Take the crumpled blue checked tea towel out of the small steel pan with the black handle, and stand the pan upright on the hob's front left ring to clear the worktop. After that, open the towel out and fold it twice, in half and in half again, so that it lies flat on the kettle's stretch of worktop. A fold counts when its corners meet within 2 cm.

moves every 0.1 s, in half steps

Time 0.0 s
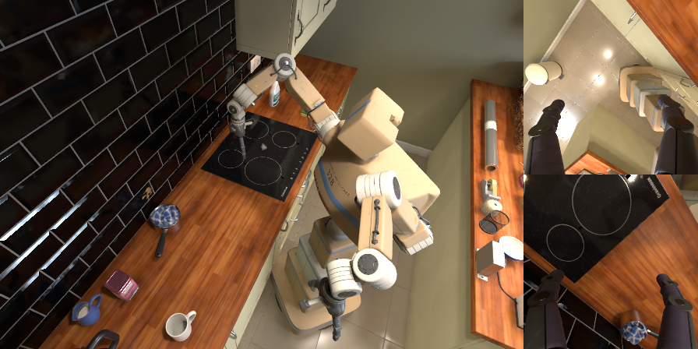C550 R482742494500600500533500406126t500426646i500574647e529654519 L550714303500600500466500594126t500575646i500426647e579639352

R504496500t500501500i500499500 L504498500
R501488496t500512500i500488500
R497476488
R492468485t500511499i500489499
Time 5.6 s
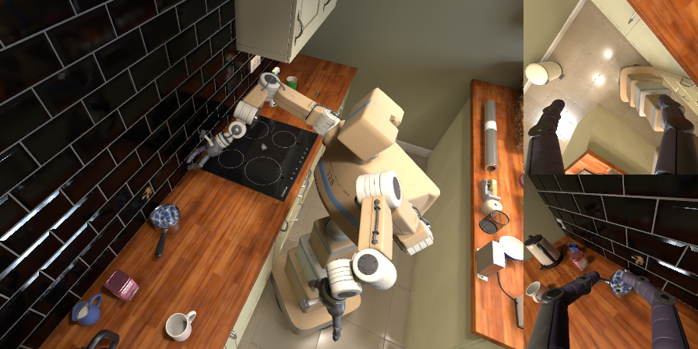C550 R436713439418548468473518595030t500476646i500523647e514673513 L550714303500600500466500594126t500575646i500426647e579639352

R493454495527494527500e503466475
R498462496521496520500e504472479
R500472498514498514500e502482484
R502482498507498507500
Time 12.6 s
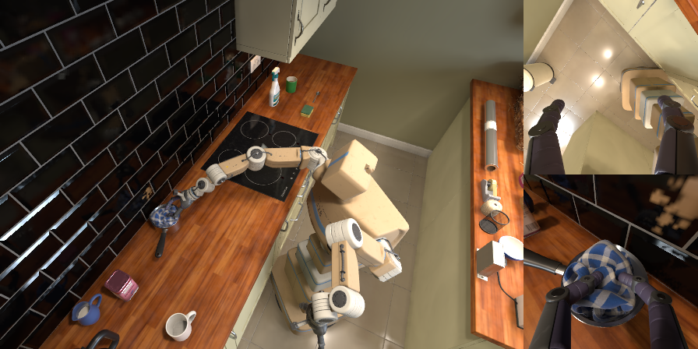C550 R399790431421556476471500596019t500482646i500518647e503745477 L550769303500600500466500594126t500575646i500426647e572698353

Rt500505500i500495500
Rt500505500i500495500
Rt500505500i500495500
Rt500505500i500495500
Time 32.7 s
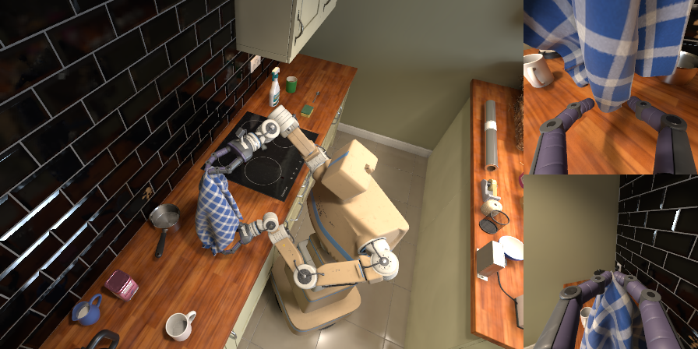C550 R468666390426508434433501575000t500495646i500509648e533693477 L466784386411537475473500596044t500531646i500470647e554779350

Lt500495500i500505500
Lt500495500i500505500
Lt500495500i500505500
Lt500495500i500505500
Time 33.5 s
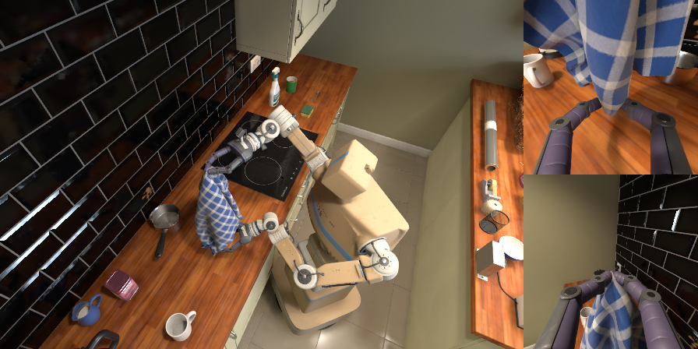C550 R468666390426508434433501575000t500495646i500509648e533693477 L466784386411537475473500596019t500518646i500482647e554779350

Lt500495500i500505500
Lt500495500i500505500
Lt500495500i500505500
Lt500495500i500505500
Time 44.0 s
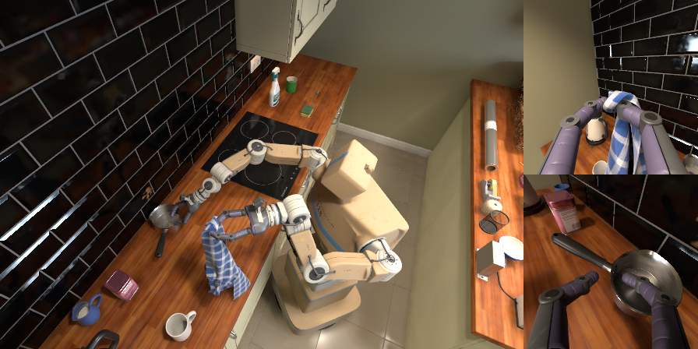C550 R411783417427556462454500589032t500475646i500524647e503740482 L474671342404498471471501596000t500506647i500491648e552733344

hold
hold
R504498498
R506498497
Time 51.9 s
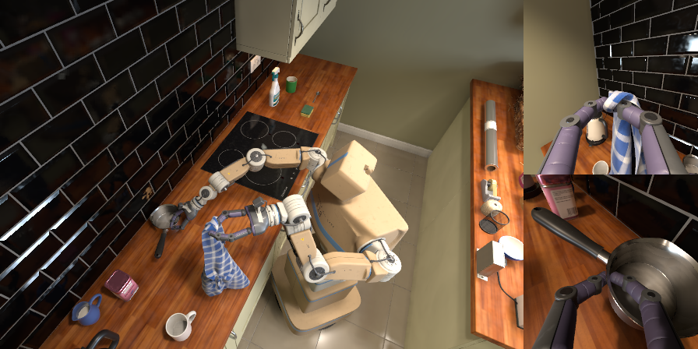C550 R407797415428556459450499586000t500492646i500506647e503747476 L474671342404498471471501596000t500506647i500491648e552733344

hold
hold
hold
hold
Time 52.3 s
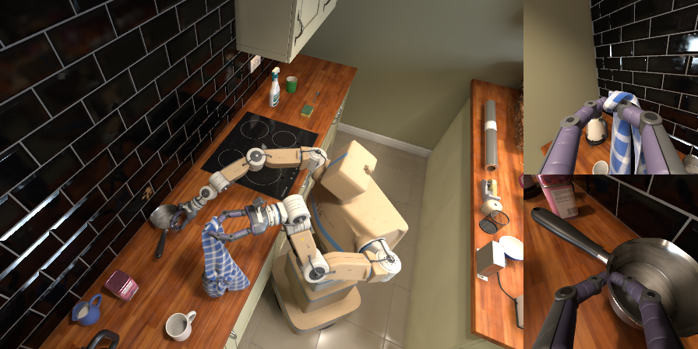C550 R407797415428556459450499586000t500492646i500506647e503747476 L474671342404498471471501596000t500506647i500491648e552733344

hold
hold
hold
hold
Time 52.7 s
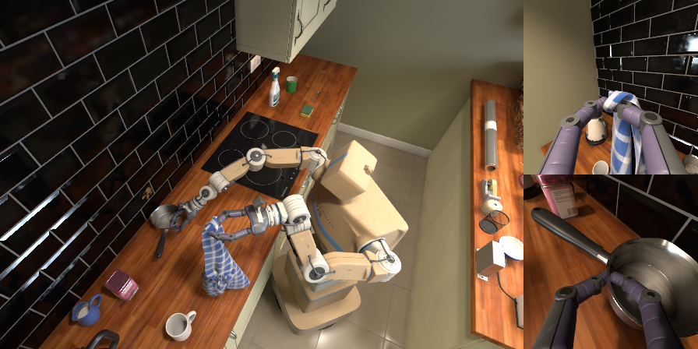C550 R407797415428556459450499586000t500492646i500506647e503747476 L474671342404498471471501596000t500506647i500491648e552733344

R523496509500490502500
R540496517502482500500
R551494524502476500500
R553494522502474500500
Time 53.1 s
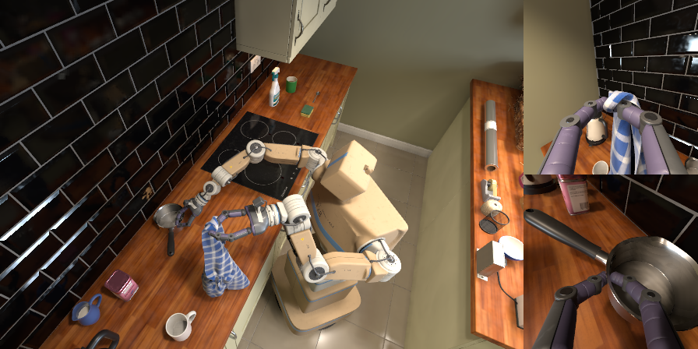C550 R414797419434556451439498580000t500492646i500506647e503745487 L474671342404498471471501596000t500506647i500491648e552733344

R553494522502472500500
R553494524502472500500e508480549
R553496524502474500500e510482545
R552494526502478500500e512490547
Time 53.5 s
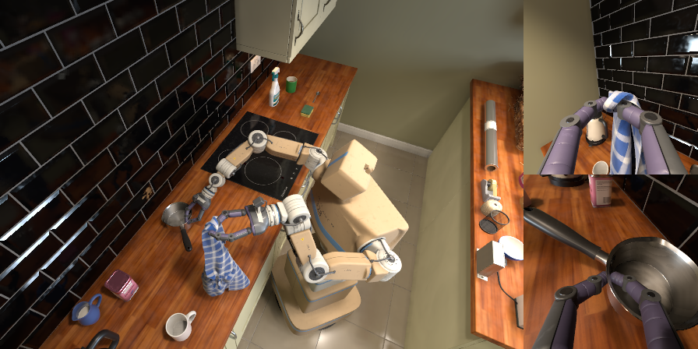C550 R425797423444557440426496567000t500492646i500506647e505741500 L474671342404498471471501596000t500506647i500491648e552733343

R548498528504480498500
R548496530504478500500
R548494530504478500500
R546494531504480500500e516482532
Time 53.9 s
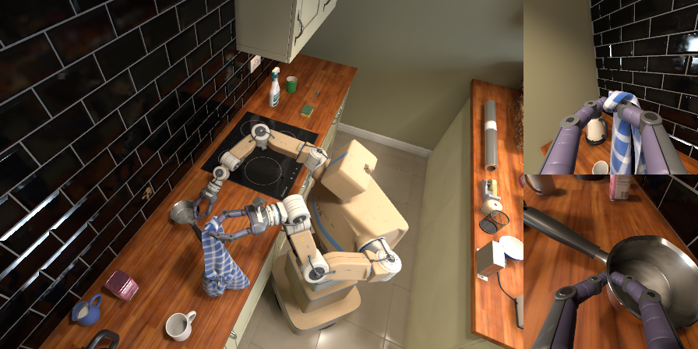C550 R434797430453559434417495555000t500492646i500507647e509740511 L474671342404498471471501596000t500506647i500491648e552733344

R542496529504482500500e515474522
R535496522502484500500e512478515
R522496513e505490505
Re500498498
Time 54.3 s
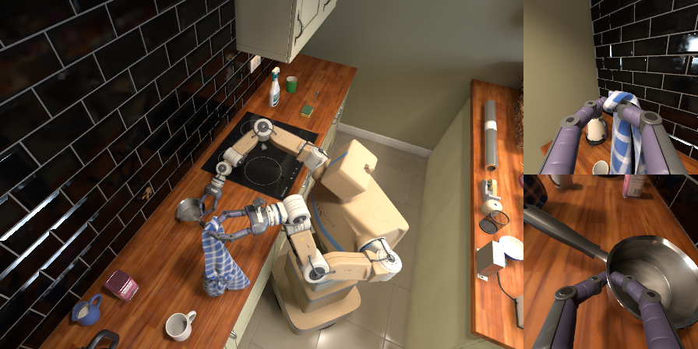C550 R440797434459560431412495547000t500492646i500507647e512735515 L474671342404498471471501596000t500506647i500491648e552733343

hold
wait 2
R504496500
hold
hold
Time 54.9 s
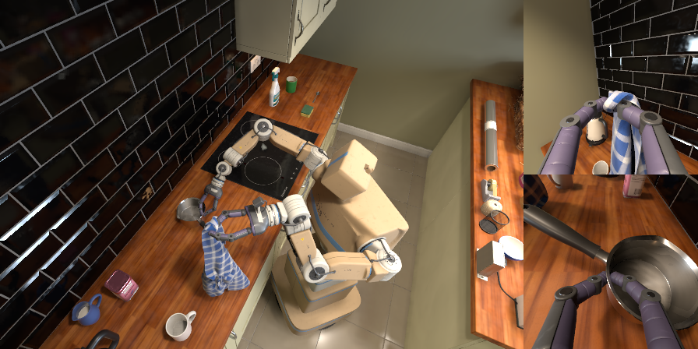C550 R440797434459560431412495548000t500492646i500506647e512735515 L474671342404498471471501596000t500506647i500491648e552733344

R523494507506504499500t500506497i500491495
R542492515510510497500t500502499i500497498
R553492520511514495500t500499500i500501500
R553494522513514494500t500497500i500503500
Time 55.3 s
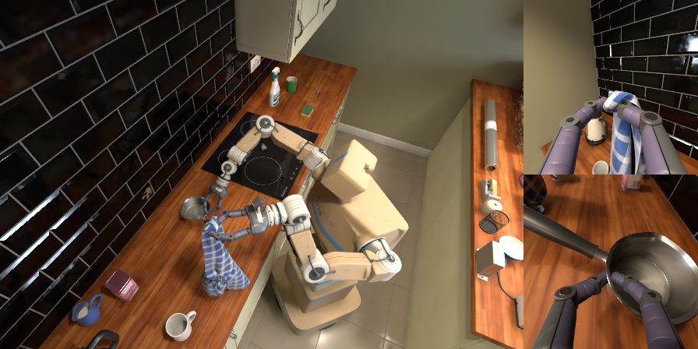C550 R446797436456564437415494552000t500491646i500508647e515732519 L474671342404498471471501596000t500506647i500491648e552733343

R550494526513514494500t500495500i500504500e514490518
R546496529513514492500t500487500i500514499e513500521
R543496535513514492500t500490500i500513498e513502521
R537496540513512494500i500512498
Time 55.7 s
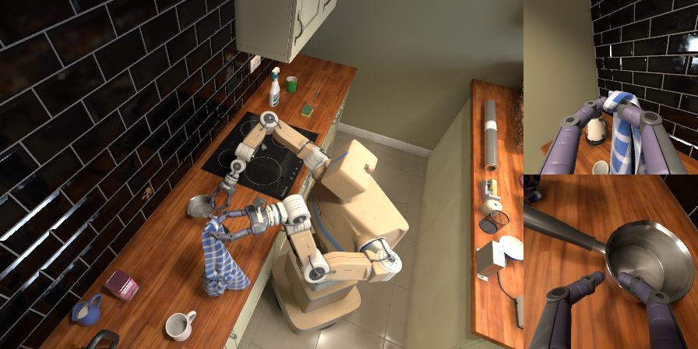C550 R455796443454571448420492560023t500481646i500521647e518731524 L474671342404498471471501596000t500506647i500491648e552733343

R534494544513512494500i500507498
R528494547513512494500i500503499
R520496548511514495500i500500499e510504515
R518496550511514495500i500498500
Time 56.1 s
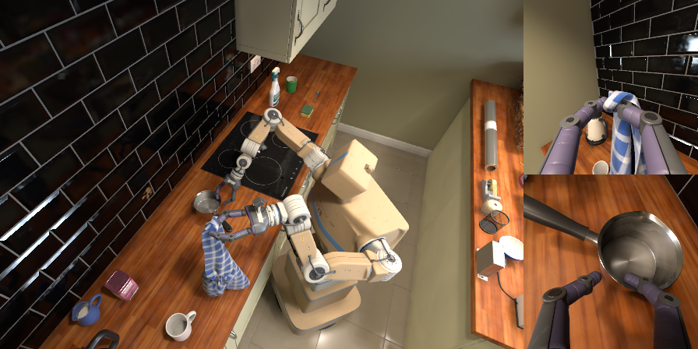C550 R461796453452577458426490566031t500479646i500527646e522730528 L474671342404498471471501596000t500506647i500491648e552733344

R514498551507514495500i500497500
R508496551505516495500i500497501
R505498554505518495500i500497501
R504498552506516497500i500498501
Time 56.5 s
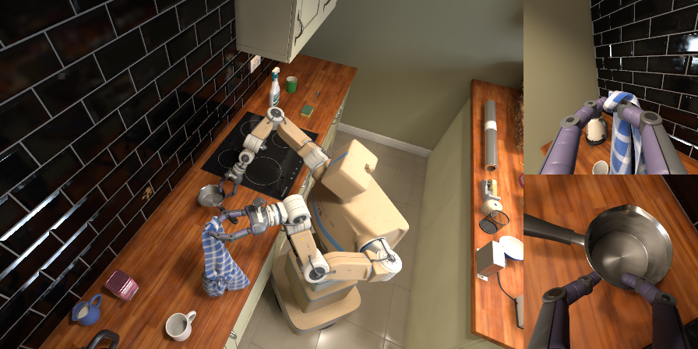C550 R462796464450580467433489574027t500479646i500522646e526731533 L474671342404498471471501596000t500506647i500491648e552733344

R504498548506514497500t500501500
R503498542504514498500t500505499i500494498
R501498526
Rt500506498i500494498
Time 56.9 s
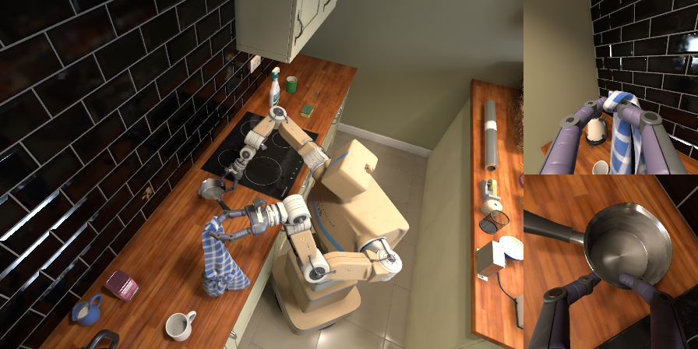C550 R463796473449582473439488579022t500480645i500519645e528732536 L474671342404498471471501596000t500506647i500491648e552733344

Rt500505499
hold
Ri500497500
Rt500502500i500499501
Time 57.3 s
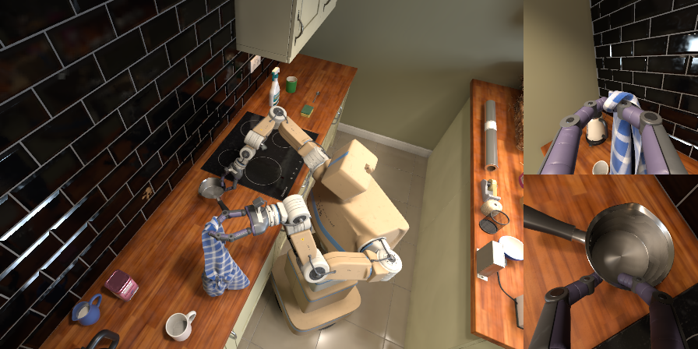C550 R462796473449582473439488579018t500482645i500517645e528732536 L474671342404498471471501596000t500506647i500491648e552733344

Rt500501500i500501501
R504494500t500499500
R508490499t500495500i500505500
R508482497t500490501i500509501
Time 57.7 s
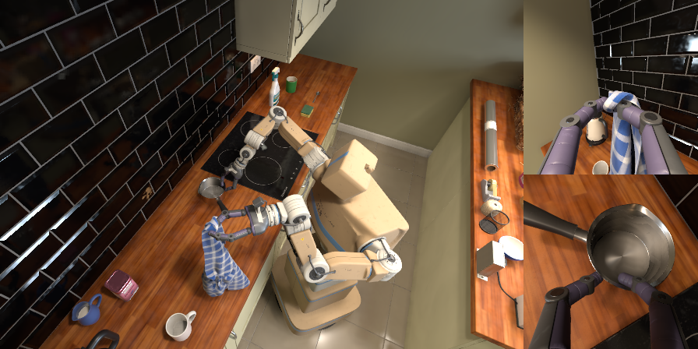C550 R463796473449582473439488579021t500481645i500519646e528732536 L474671342404498471471501596000t500506647i500491648e552733344

R507474495500502498500t500489501i500510501
R505464495500504496500i500508501
R501450494501504494500
R498442486501506492500i500502500
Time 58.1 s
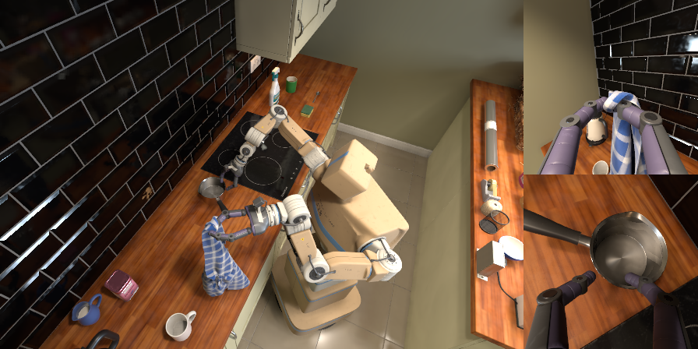C550 R463789472451583474441490580041t500471646i500528647e528729534 L474671342404498471471501596000t500506647i500491648e552733343

R497444472501506492500
R496456452501506492500
R491474429501508490500
R489486411501508490500
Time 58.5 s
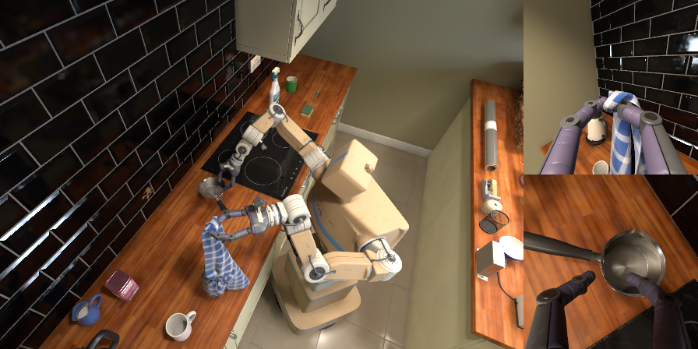C550 R462781463455586477444493583042t500470646i500529647e523720523 L474671342404498471471501596000t500506647i500491648e552733343

R488494405501506492500
R490494406501506492500
R491494408501506492500
R490500419499506492500
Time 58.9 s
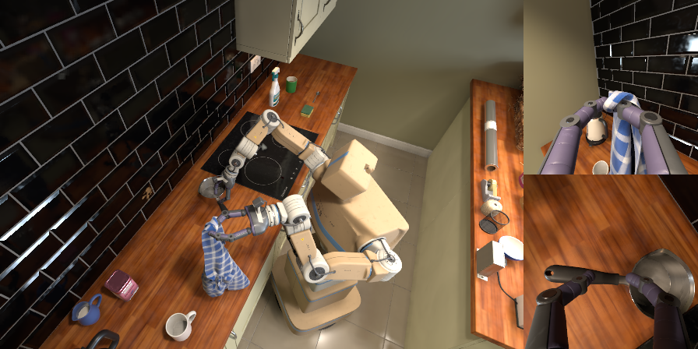C550 R458780444461590480448496585042t500470646i500529647e516714503 L474671342404498471471501596000t500506647i500491648e552733344

R493514440499506494500
R494528467
R496538484498502500500
R500542496
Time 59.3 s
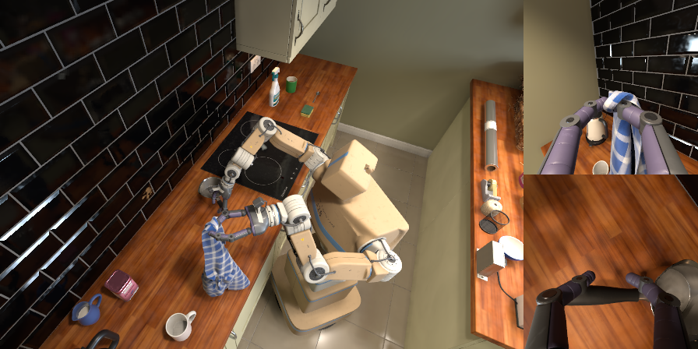C550 R456786435463591481450498587042t500470646i500529647e512717494 L474671342404498471471501596000t500506647i500491648e552733344

R500544500
R506538501
R521524507502494502500
R536510514502488502500
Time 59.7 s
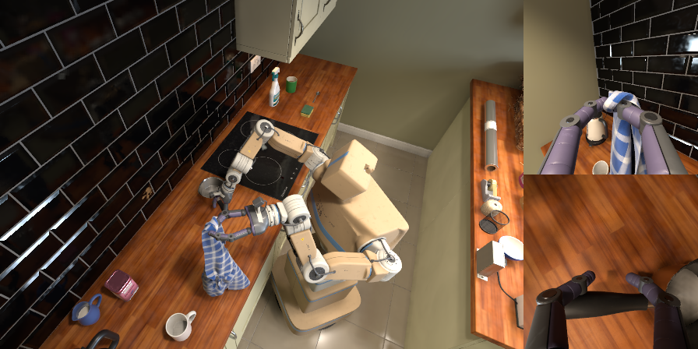C550 R457794436463591480449498586042t500470646i500529647e510721496 L474671342404498471471501596000t500506647i500491648e552733344

R545502519502486502500e510494531
R547500520502484502500
R545498523504482501500t500500499
R543496525506480501500
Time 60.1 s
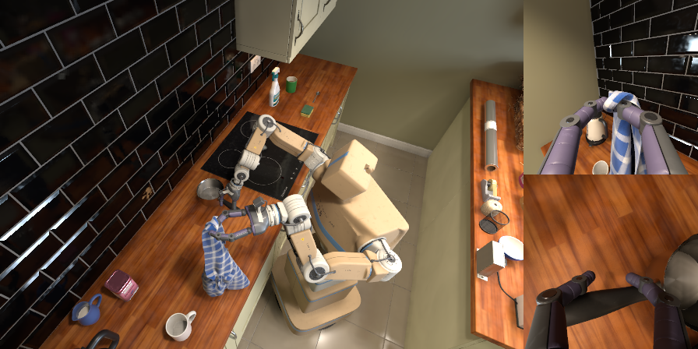C550 R466795440464590478440495580042t500470646i500529647e513720504 L474671342404498471471501596000t500506647i500491648e552733344

R546496529506478503500
R545496535509476505500
R541496539509478505500
R537496540508480503500
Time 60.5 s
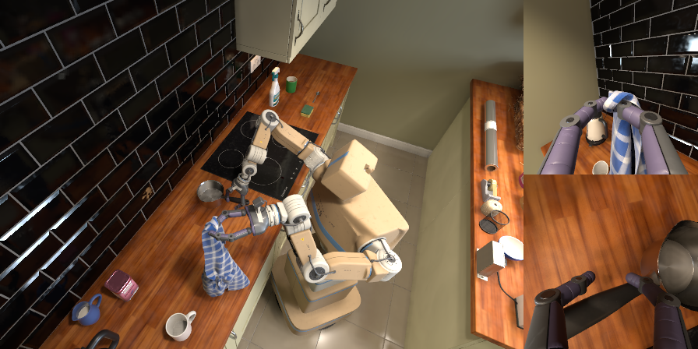C550 R475795447464590477428489569042t500470645i500529647e517720513 L474671342404498471471501596000t500506647i500491648e552733344

R533496540508480503500t500500501
R529496539506482503500
R524494531506486503500
R516492518504492501500
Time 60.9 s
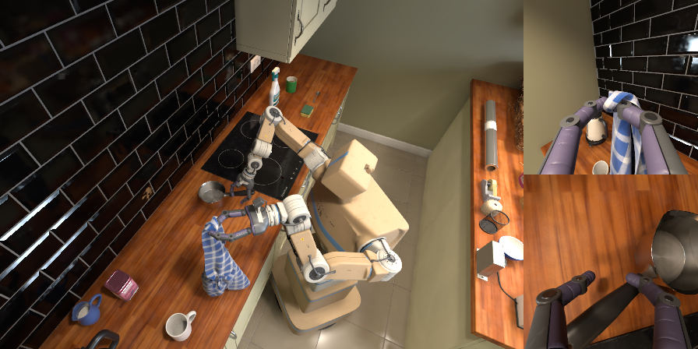C550 R481794455465591476420484558042t500470646i500529647e521721522 L474671342404498471471501596000t500506647i500491648e552733344

R504488500502500500500
R499488490
R499492490
R501496496498502500500
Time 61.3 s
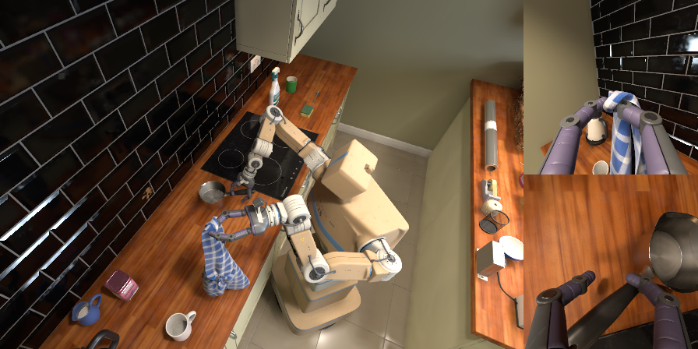C550 R480793455465591477420484558042t500470646i500529647e521720521 L474671342404498471471501596000t500506647i500491648e552733344

hold
hold
hold
hold
hold
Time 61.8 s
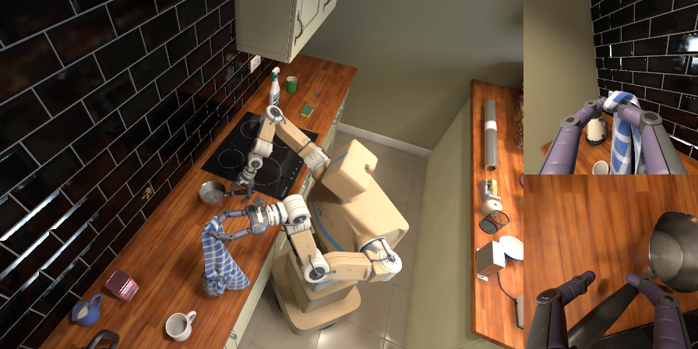C550 R480793454465591476421484559042t500470646i500529647e521721521 L474671342404498471471501596000t500506647i500491648e552733344

hold
hold
hold
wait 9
R504492498 L504492498
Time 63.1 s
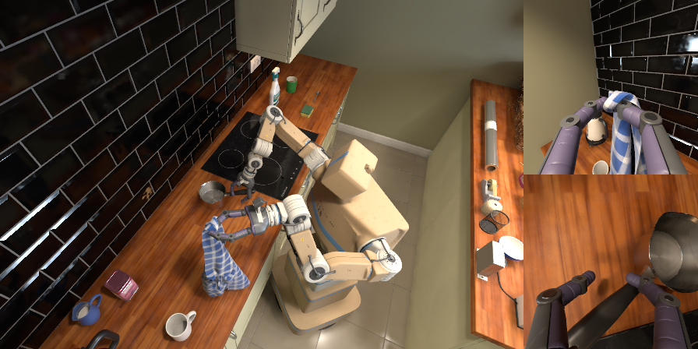C550 R480793455465591476421484559042t500470646i500529647e521721521 L474671342404498471471501596000t500506647i500491648e552733344

R504484500e494496497 L506484497e500488502
R504472500e490492499 L506474499e500476504
R502464500e490486499 L506464499e501468508
R504458500e492480497 L504458500e501460512
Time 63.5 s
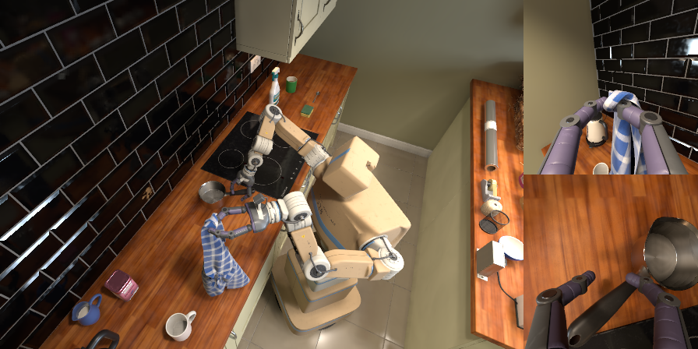C550 R480788454465590476421484559042t500470646i500529647e520719521 L474666342404498471471501596000t500506647i500491648e552728344

R504450500e494472497 L504450500e503452512
R504440498e493468495 L506440497e506444513
R504450498e493470495 L506450497e503452512
R502452498e494468497 L506452497e501454510
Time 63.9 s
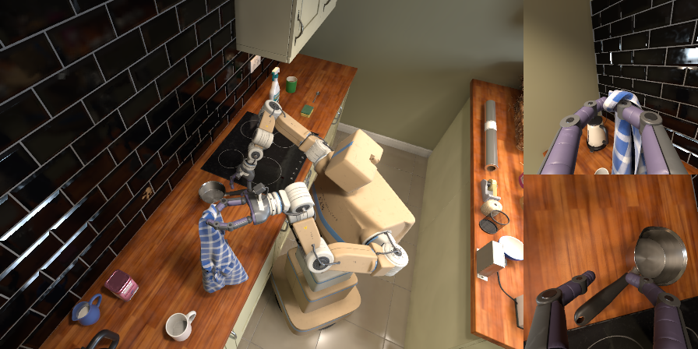C550 R481777454465591476421484559042t500470646i500529647e519712521 L475656342404498471471501596000t500506647i500491648e553717346

R502454500e494466497 L504456498e501458506
R502450500e496464497 L504452498e501454508
R504452498e496464497 L504454500e501456506
R504454500e496466497 L506454499e501456506
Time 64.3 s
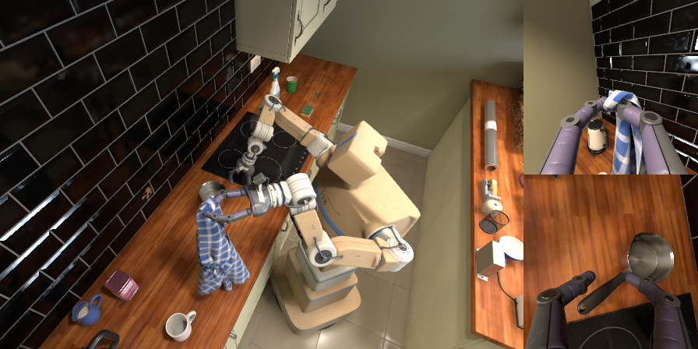C550 R480768455465591476421484559042t500470646i500529647e519704521 L474646342404498471471501596000t500506647i500491648e553708347

R504454500e496466497 L504454498e501456508
R504454498e496466497 L504454498e501456508
R504458498e493468495 L504458498e501460506
R504454498e493466495 L506456497e501458506
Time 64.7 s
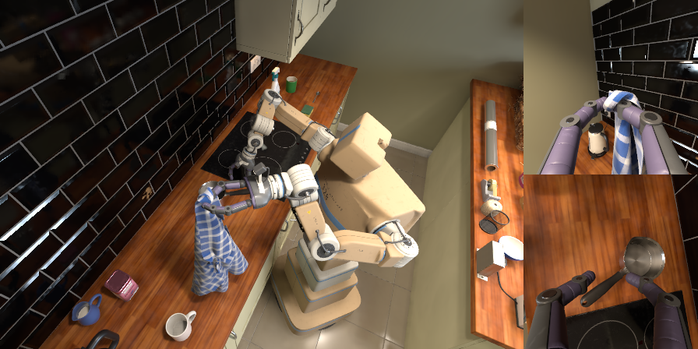C550 R480759455465591476421484559042t500470646i500529647e518697521 L474637342404498471471501596000t500506647i500491648e554699348

R504452500e496464497 L506454499e501456506
R504450500e496464497 L506452499e501454508
R502452500e496464497 L504452500e501454508
R502456498e495466495 L504454498e501456506
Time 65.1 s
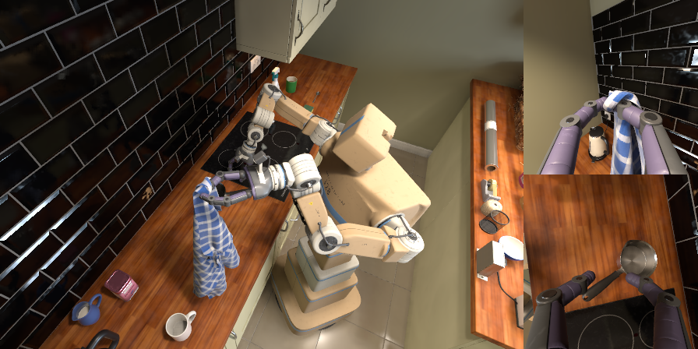C550 R480750455465591476421484559042t500470646i500529647e518690521 L474628342404498471471501596000t500506647i500491648e554689349

R504456498e495466495 L506456497e501458506
R504458498e496466497 L506458497e501460506
R504454500e496464497 L506456497e501458506
R504454500e498462496 L506456497e501458508
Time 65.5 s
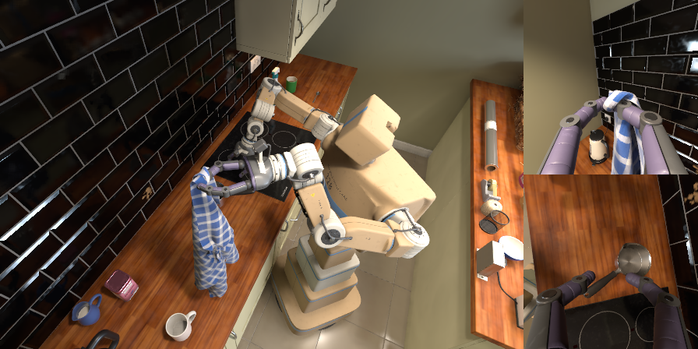C550 R480741455465591476421484559042t500470646i500529647e517682521 L474619342404498471471501596000t500506647i500491648e554680350

R504458500e498462496 L506460497e501460508
R504458498e498462496 L504460500e499460508
R504460498e498460496 L504460500e499460506
R506466497e496464499 L506468497e497468504
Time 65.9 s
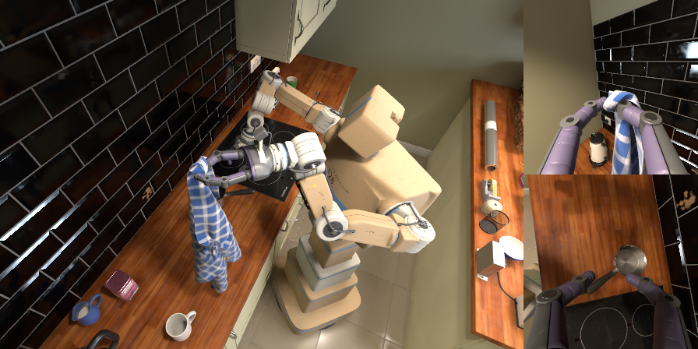C550 R480733454465591476421484559042t500470646i500529647e517673521 L474611342404498471471501596000t500506647i500491648e554672351

R506478499e498478498 L506478497e497478506
R504486500 Le499490508
hold
hold
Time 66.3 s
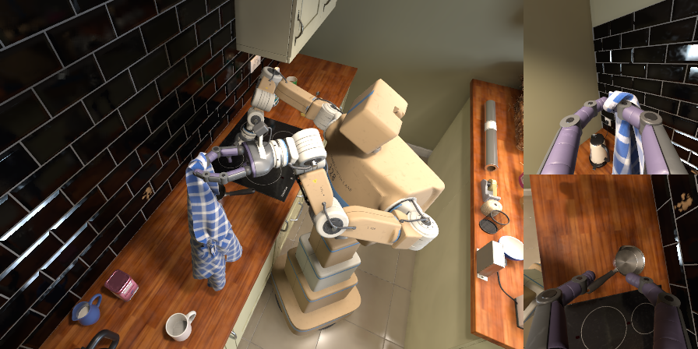C550 R480730455465591476421484559042t500470646i500529647e517671521 L474609342404498471471501596000t500506647i500491648e554669352

hold
hold
hold
hold
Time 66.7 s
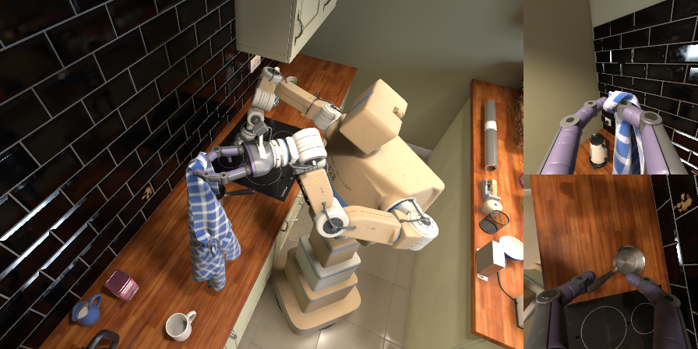C550 R480730455465591476421484559042t500470646i500529647e517670521 L474609342404498471471501596000t500506647i500491648e554669352

hold
L506496499
hold
hold
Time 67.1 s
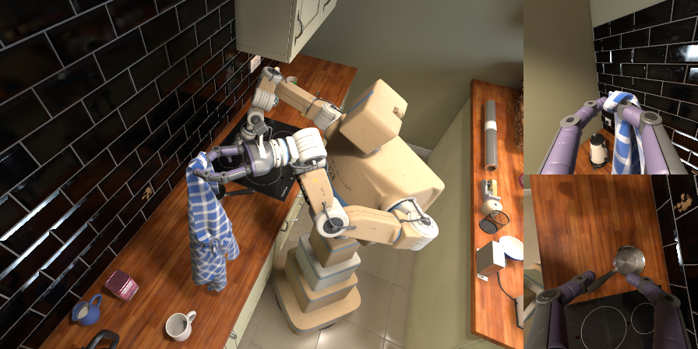C550 R480730455465591476421484559042t500470646i500529647e517670521 L474609342404498471471501596000t500506647i500491648e554669352

hold
hold
hold
hold
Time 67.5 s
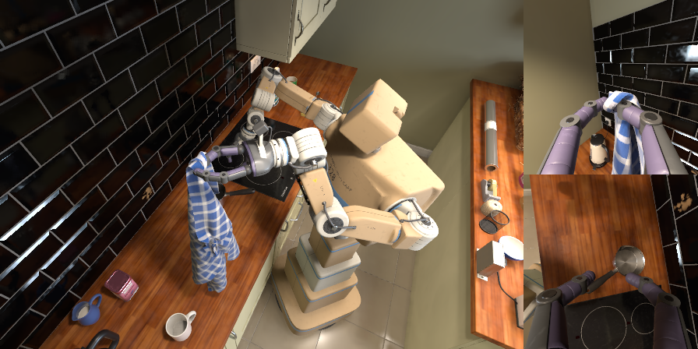C550 R480730455465591476421484559042t500470646i500529647e517670521 L474609342404498471471501596000t500506647i500491648e554669352

hold
hold
hold
hold
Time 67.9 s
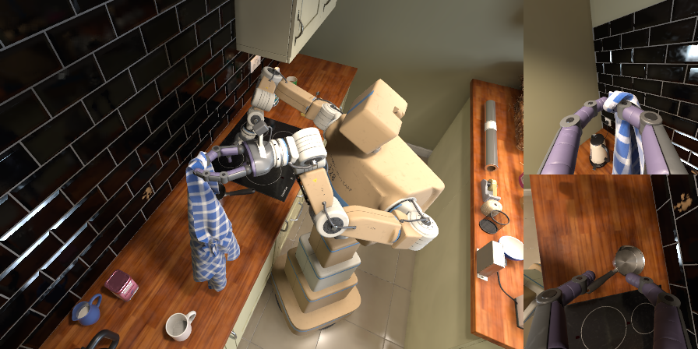C550 R480730455465591476421484559042t500470646i500529647e517670521 L474609342404498471471501596000t500506647i500491648e554669352

hold
hold
hold
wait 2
R503498496
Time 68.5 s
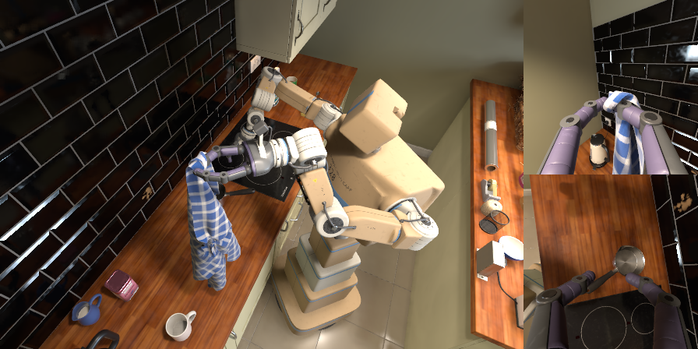C550 R480730455465591476421484559042t500470646i500529647e517670521 L474609342404498471471501596000t500506647i500491648e554669352

R503500492496504499500
R504502485492510497500
R505506477485516494500
R506510467481520492500
